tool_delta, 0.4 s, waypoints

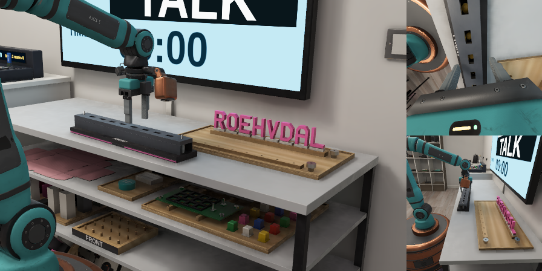R -195 326 1442, 0 100 0, 53 0 85, 67. Base. Camera 416, 1 25 97, 100 -3 0

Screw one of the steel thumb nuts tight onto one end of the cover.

R366515493500500438492 B500500500
